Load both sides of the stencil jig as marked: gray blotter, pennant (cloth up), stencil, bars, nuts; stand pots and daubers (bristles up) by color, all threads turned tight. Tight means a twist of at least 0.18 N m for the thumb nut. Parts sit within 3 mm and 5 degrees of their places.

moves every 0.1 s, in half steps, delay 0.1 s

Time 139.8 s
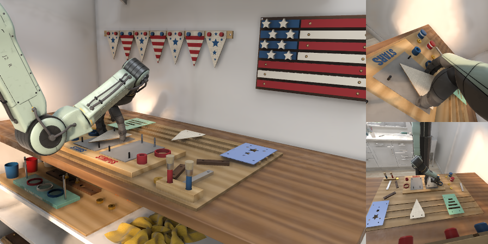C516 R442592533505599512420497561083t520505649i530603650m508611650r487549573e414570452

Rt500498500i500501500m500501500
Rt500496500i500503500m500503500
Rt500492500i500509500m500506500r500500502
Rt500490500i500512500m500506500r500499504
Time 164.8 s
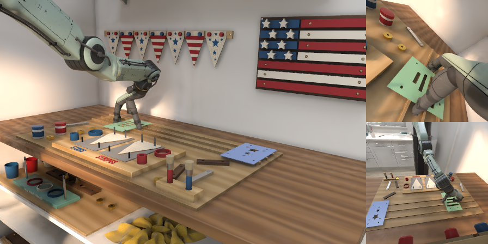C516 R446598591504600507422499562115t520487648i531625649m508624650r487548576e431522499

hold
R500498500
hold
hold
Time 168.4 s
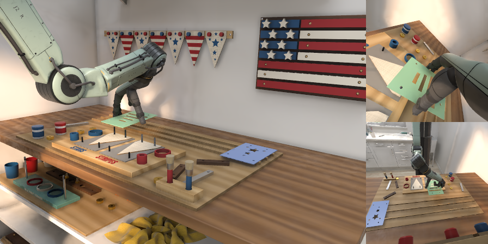C516 R456581544505599509422498563115t520487648i531625649m508624650r487549574e423542461

R521504401
R519506402
R519508402500500500500
R519512402
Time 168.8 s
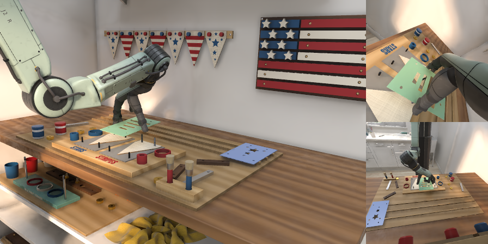C516 R460583523506599510422498563115t520488648i531625649m508624650r487549574e419547449

R518516403
R515518418499500499500
R513516438
R509512464
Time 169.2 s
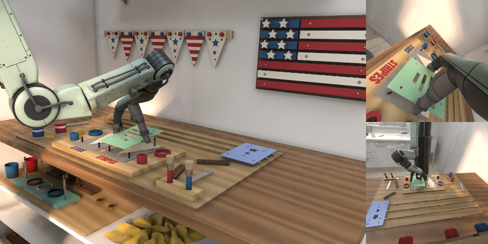C516 R464586505507599511422499563115t520487648i531625649m508624650r487549574e415549440

R503508489
R500506500
R500504500
R500502500
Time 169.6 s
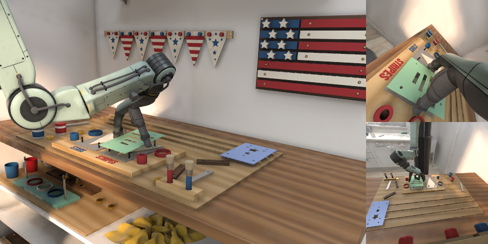C516 R464588503507599510422499563115t520487648i531625649m508624650r487549574e415549440

hold
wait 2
R503502500
R501504499
R501506499
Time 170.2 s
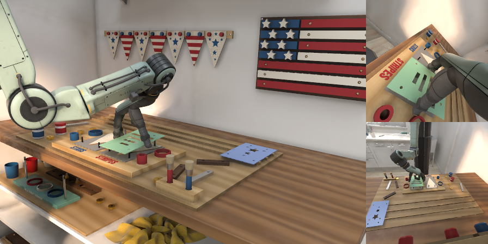C516 R464588503507599510422499563115t520487648i531625649m508624650r487549574e415549440

R500508500
R500508500
R500508500
R500510500
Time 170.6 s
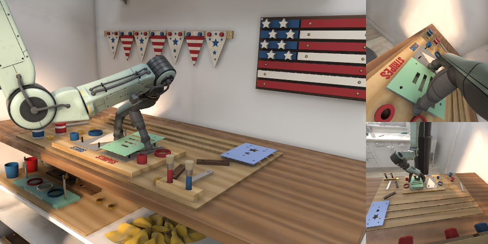C516 R464590503507599510422499563115t520487648i531625649m508624650r487549574e415549440

hold
hold
hold
R500504500499500501500
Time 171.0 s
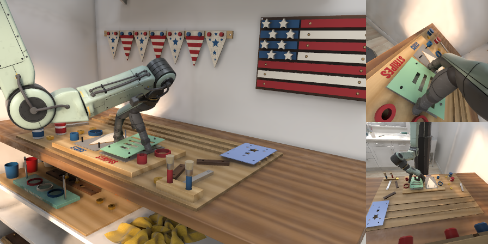C516 R464591503507599510422499563115t520488648i531625649m508624650r487549574e415549440

R500508500497500503500
R501508501496500504500
R501508501494500503500t499504501
R501508501496500501500
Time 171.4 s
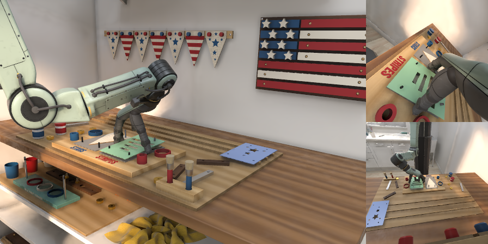C516 R465592503505600507422499563115t520487648i531625649m508624650r487549574e416549441

R500508500497500503500t499503501i499498501
Rt500501500i500499500m500499500
R500500500t501500500i500501500m500501500
hold
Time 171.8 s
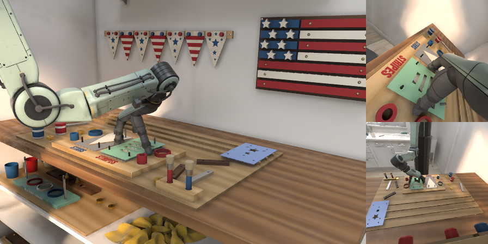C516 R464594503503600505422499563115t519486647i531624650m508624650r487549574e417549441

hold
hold
hold
R523472500499518501500
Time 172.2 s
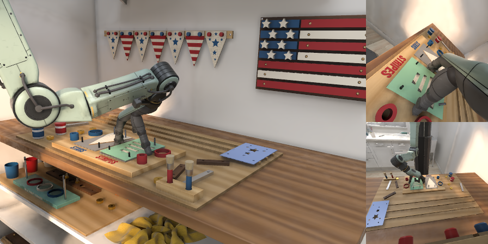C516 R464594503503600505422499563115t520487647i531624650m508625650r487549574e417549441

R545444496499538504500
R562426496499550504500r500500501
R568426496499556504500m500501500r500499503
R571444496499558504500t499500500r500499504
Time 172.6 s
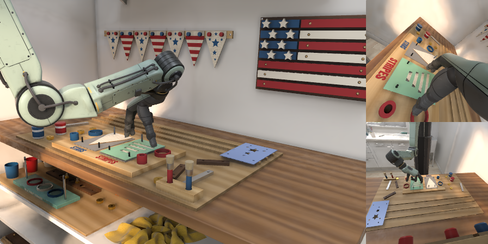C516 R475581503502600503444498583115t520487647i531624650m508625650r487549574e422547441

R573466496500560506500r500499504
R575486494501562504500r500500503
R575496494501562504500
R575500494501562504500
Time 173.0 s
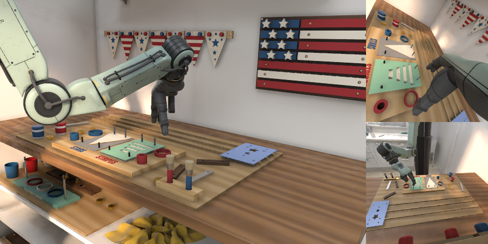C516 R491575502499600503487496599115t519487647i531624650m508626650r487548579e425546440

R575502494503562503500
R575502494504562501500
R573502493504562501500
R572502494504562501500
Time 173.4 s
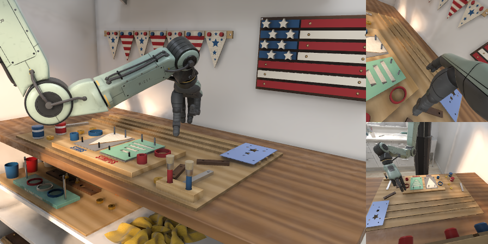C516 R507575501497600507534495594115t519487647i531624650m508626650r487549579e427546439

R572502494503562500500
R572502494503562500500
R572502494504562499500
R572502494504562499500
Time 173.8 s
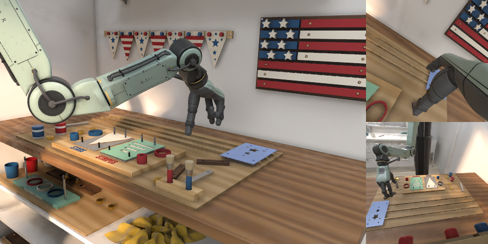C516 R524575500499599511574493567115t519487647i531624650m508626650r487549579e429545440

R572500494504562499500
R571502496504562499500
R572502497504562496500
R572502497504562496500
